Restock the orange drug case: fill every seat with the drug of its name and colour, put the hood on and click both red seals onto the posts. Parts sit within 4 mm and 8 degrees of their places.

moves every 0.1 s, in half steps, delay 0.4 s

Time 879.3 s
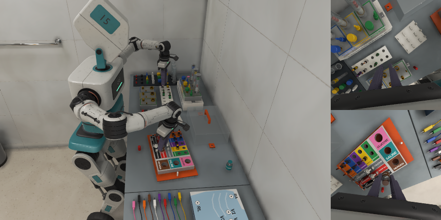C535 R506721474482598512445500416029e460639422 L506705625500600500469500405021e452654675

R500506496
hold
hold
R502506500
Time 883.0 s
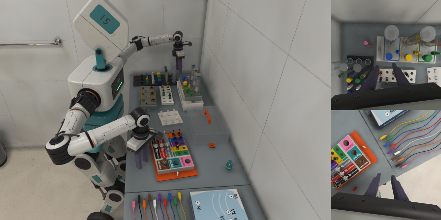C535 R481705438501600501445501416039e415650404 L539702674509599505537502407048e459652673

L551512573505470495500
L543526558505474495500
L530544538505484495500
L515558522
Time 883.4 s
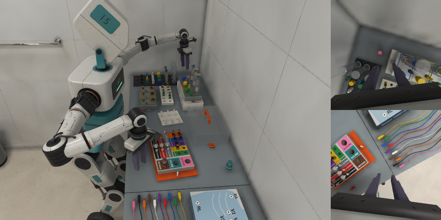C535 R480705437500600500445500416039e414650404 L550703690511599508556500417048e471650666

L507564509
L504564502
L502556500500500500500
L502546500
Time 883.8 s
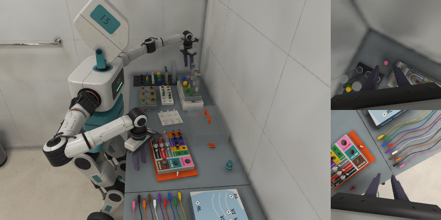C535 R480705437500600500445500416039e415650404 L556711699513599511566500425048e480652659

L502526500
hold
hold
hold
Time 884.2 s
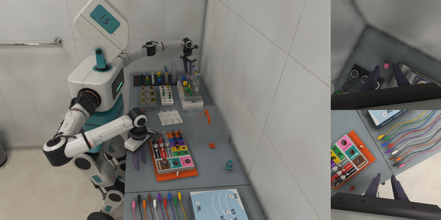C535 R480705437500600500445500416039e415650404 L557725699512599512566500425048e480657659

hold
L498522498
L497546496
L498554498
L500544500
L500526498
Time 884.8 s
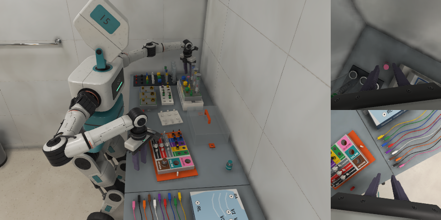C535 R480705437500600500445500416039e415650404 L557725699513598512566500425048e480658660

L500508500
hold
L500498500500500500477
hold
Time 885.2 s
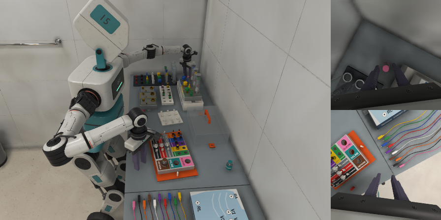C535 R481705437500600500445500416039e415650404 L557736699513599512566500425048e480662660

hold
hold
hold
hold
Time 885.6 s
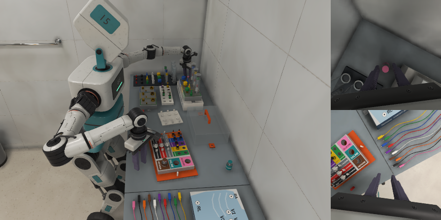C535 R480705437500600500445500416039e415650404 L557736699513599511566500425045e480662660

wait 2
L500474500
L500444500
L500418496
L499404490
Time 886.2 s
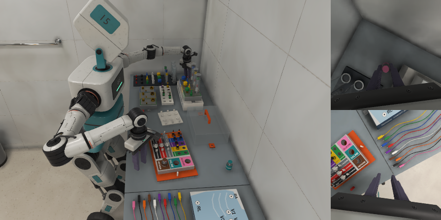C535 R480705437500600500445500416039e415650404 L556736699513599511566500425029e480662660

L498400482500502500500
L495400473500504500500
L494402465500504500500
L495404463500504500500e496458500
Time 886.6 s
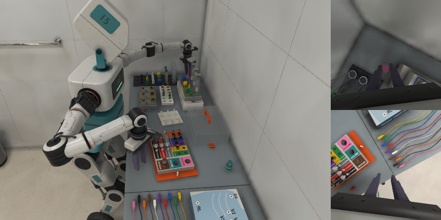C535 R480705437500600500445500416039e415650404 L557719698513598512566500425029e479656661

L497404461500506502500
R500500500 L495404459500506502500
L494408453500506500500
L493416445500506500500
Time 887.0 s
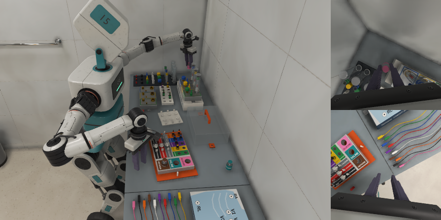C535 R480705437500600500445500416039e415651404 L555695690514598511564500423029e476647662

L493434429500510500500
L491456412500512500500
L488484404498510502500
L488506400498510502500
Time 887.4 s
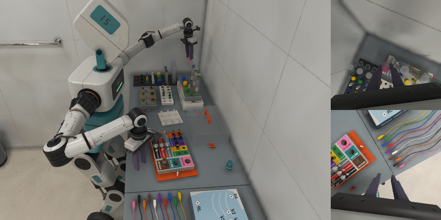C535 R480705437500600500445500416039e415651404 L554675679514598511560500420029e476640660

L489518398498514502500
L487522396498516502500
L487524396498514500500
L489526396498514500500
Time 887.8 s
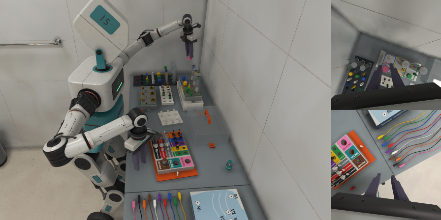C535 R480705437500600500445500416039e415651404 L551673657515598510552501415029e475639661

L489526396496514501500e511498491
L489526396498514502500
L487524396498514500500
L487524398498514500500
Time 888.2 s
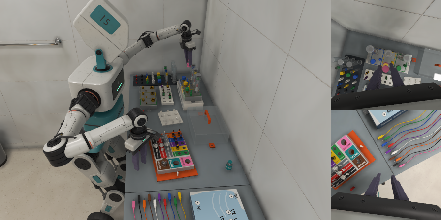C535 R480705437500600500445500416039e415651404 L548677635516598508543501410029e476642661

L489524398498512502500
L489524398498512502500
L489524398498514500500
L487522398500514500500
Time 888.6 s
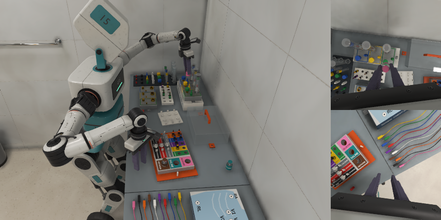C535 R480705437500600500445500416039e415651404 L545683612517598506533500406029e481641657

L487522398500514500500e536492452
L489524398498514500500e534492450
L488522400498512500500
L488524400500512500500
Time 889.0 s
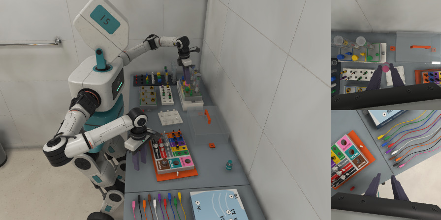C535 R480705437500600500445500416039e415651404 L543687592517598505525501403029e489641648

L489524398500514500500
L487522398498514500500
L486522400498514500500
L488524400498514500500
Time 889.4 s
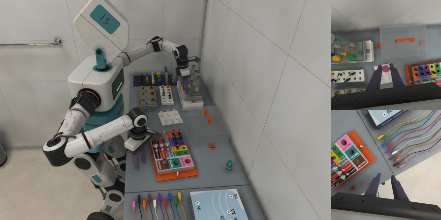C535 R480705437500600500445500416039e415650404 L540693570517598503515501401029e497639635

L488524400500512500500
L489522398500512500500
L487522398498514500500
L486522400498514498500
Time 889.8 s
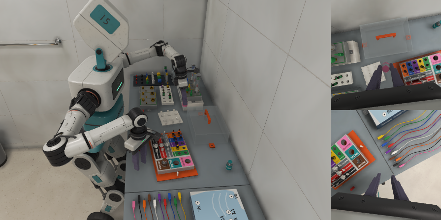C535 R480705437500600500445500416039e415650404 L536698544517599501503500400029e503641618

L488522400498514498500
L489522398498514500500
L488522400498512500500
L488522406498512498500
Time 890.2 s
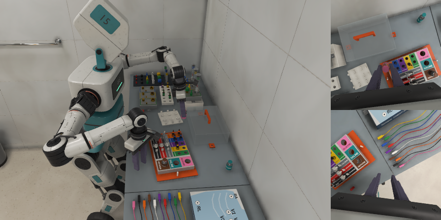C535 R480705437500600500445500416039e415650404 L534703525517599500495501400029e506643598

L491518424498510498500
L495512447500506500500
L497506473500504500500
L499502492
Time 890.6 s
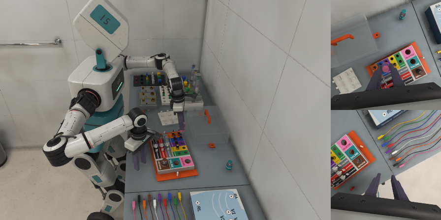C535 R480705437500600500445500416039e415650404 L531708503517599498485500401029e503645578

hold
hold
B499500500
B493500498
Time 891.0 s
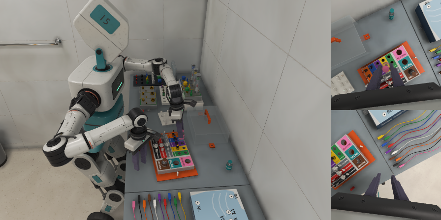C535 R480705437500600500445500416039e415650404 L530710495517599497482500402029e500647570

B481500493
B466500488
B454501485
B446501482
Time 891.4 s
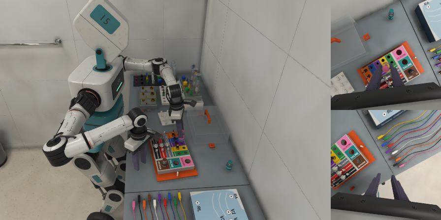C535 R480705437500600500445500416039e413650404 L529710495517599497481500402029e499647570

B442501480
L500498500 B441501479
B443501480
R500500500 B448501482
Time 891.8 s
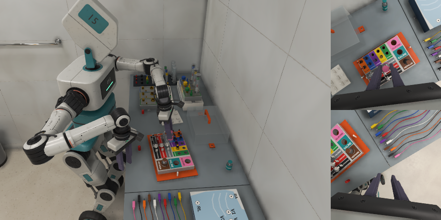C535 R452705437500600500441500419039e389650407 L505710493517599496476500403029e482647569

B457501485
B469500489
B483500494
B495500496
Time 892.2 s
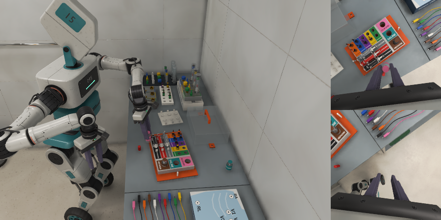C535 R424705439500600500437500423039e355651413 L480709491517598495471501404029e458647569

B502500490
B503500476
L498500498 B503500462
R496500498 B504500449
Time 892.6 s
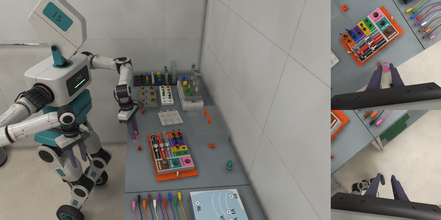C535 R413705439500600500434500424039e343651415 L470709490517598495469500405029e450647569

L498500498 B505500440
B505500433
R498500500 B506499429
B506499428
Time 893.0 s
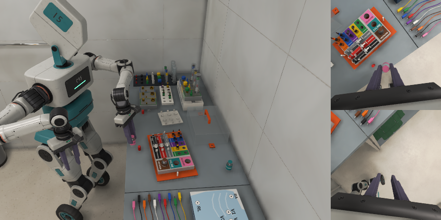C535 R402705433500600500427500432039e330651417 L464709478516599493459500409029e453647558

L499500498 B506499430
L500500500498500501500 B505500435
B505500442
B504500452
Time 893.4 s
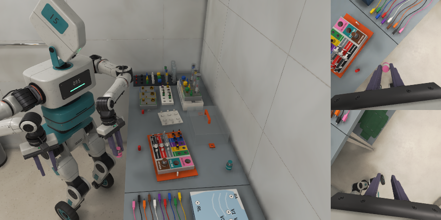C535 R377705425500600500414500449039e303651425 L448710456514599490440501420029e454647536

R502500499 B503500465
B502500479
R503498501 L503500501 B502500492
R503500501 L504500502 B508500499
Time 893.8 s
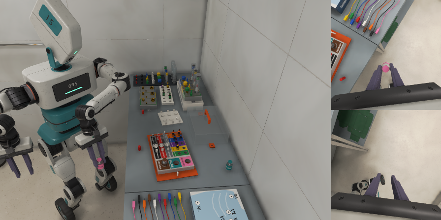C535 R354705423500600500406500466039e283651436 L429710439512598487426500433029e451647518

B521500501
B535500500
B547500499
B555500498
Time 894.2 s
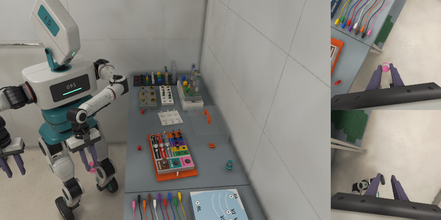C535 R352704422500600500405500469039e280651437 L427709437511598487424500435029e452647514

B559500498
B560500499
B557500499
B551500499
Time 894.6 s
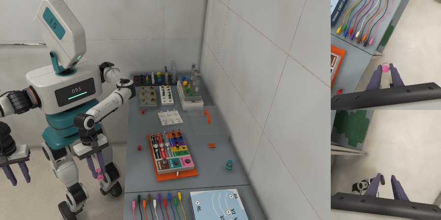C535 R368705406500600500405500469039e293651424 L443710420511598487424500435029e465647500

B542500499
B530500499
B516500500
B505500502
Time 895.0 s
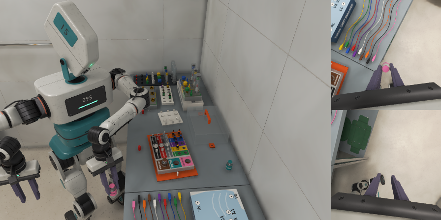C535 R383705390500600500405500469039e310651406 L458710404511599487424500435029e482647481

B500500509
B501500520
R504500500 B504500532
L504500500 B506500543
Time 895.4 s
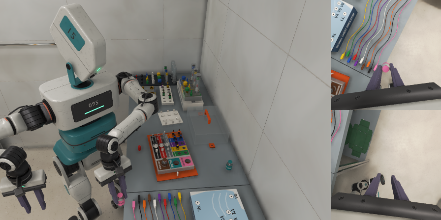C535 R389705383500600500405500469039e317651399 L464710398511599487424500435029e488647475

B507500552
B508500559
L501500502 B509500566
R502500499 B510501572
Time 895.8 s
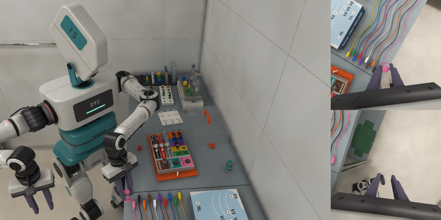C535 R401705382500600500408500461039e328650391 L475710403512598488430500428029e492647482

B510501575
B509501576
L500500500 B509501576
B509500575
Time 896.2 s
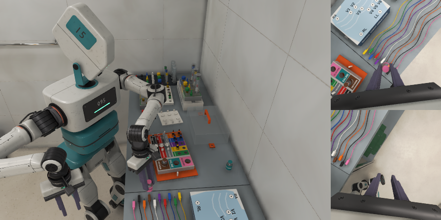C535 R430705383500600500418500443039e356650377 L498710418514598490446500416029e499647499

B509500572
L500500500502498500500 B509501567
B508501560
B506500551
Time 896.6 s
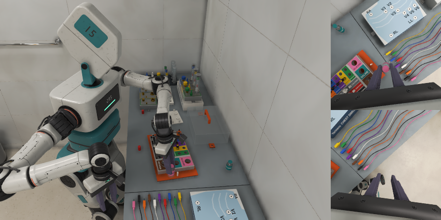C535 R466705392499600500435500424039e392650368 L522710444516599494470499405029e502647520

L498498498 B505500542
B504500532
R498500500 B503500522
B501500510
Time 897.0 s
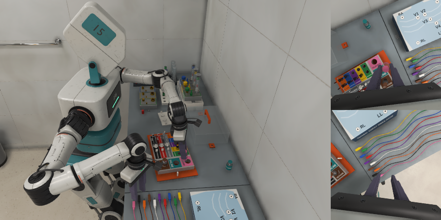C535 R488705404499600500450500414039e422650367 L534710465517599498488500401029e501647536

R499500498 L499500498500502498500
hold
L500500498500500500500
hold
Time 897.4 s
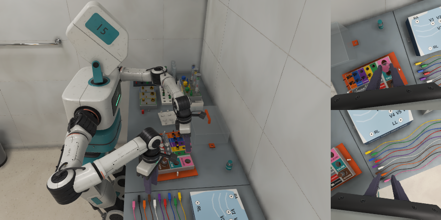C535 R495705408499600500455500411039e433650368 L537710472517599499493500400029e500647542

hold
hold
L503480505
L506468512500498500500
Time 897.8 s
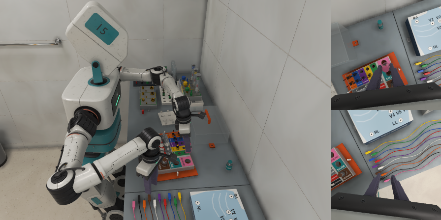C535 R494705408500600500454500411039e432651368 L537710471517598499492500400029e500647542

L505494515
L505532515500498500500
L504550509
L501552502
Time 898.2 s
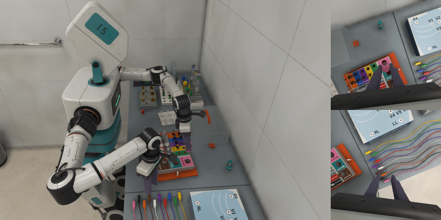C535 R494705408500600500454500411039e432650368 L538706472517598499493500400029e499645543

L500552500
L500552500
L500546500
L500536500
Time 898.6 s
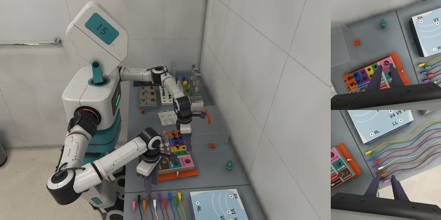C535 R494705408500600500454500411039e432651368 L538716474517598499494500400029e501649545

L500520500
hold
hold
hold
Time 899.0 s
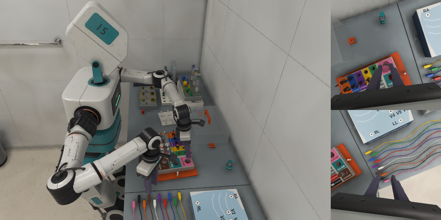C535 R494705408500600500454500411039e432651368 L538725474517598499494500400029e501654545

L500508500
L500516500
L498518500
L500514500
L500508500
hold
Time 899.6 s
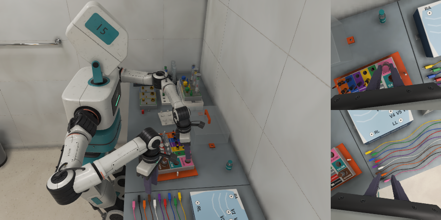C535 R494705408500600500454500411039e432651368 L538728474517598499494500400029e501656545

hold
hold
L500510500
L500518500
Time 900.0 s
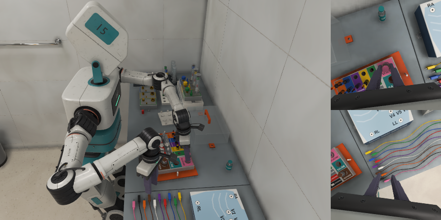C535 R494705408500600500454500411039e432651368 L538730474517598499494500400029e501657545

L500520500
L500518500500500500510
hold
hold
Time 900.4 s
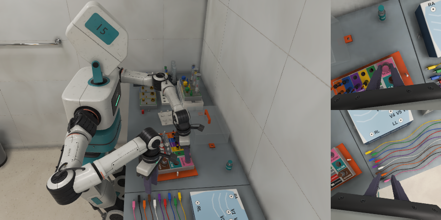C535 R494705408500600500454500411039e432651368 L538732474517598499494500400029e501658545

hold
hold
hold
hold
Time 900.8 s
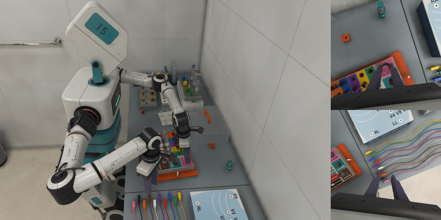C535 R494705408500600500454500411039e432650368 L538734474517598499494500400029e501659545

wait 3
L500474500
L500446502
L498420508
L496414518500498502490
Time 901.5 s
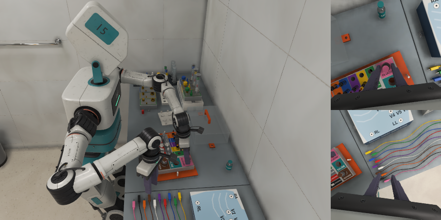C535 R494705408500600500454500411039e432651368 L538734474517598499494500400039e501659545

L491436549500492502500
L485468583500488502500
L483490599499486504500
L482502603499486504500
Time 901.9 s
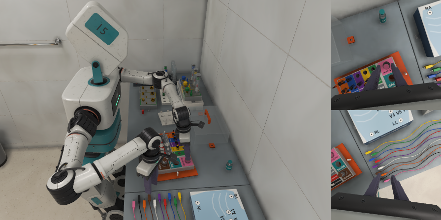C535 R494705408500600500454500411039e432650368 L538718476517599499494500400039e502651548

L482508605499486504500
L482508605501486504500
L480508604501486504500
L480508602501486504500
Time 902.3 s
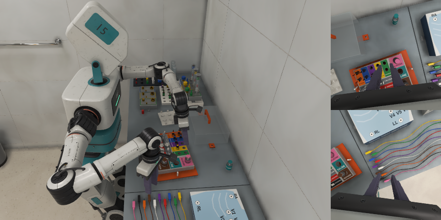C535 R494705408500600500454500411039e432651368 L535714493516599499503499400029e503648569

L480506602499486504500
L482506605499486504500
L482506605501486504500
L480506602501486504500
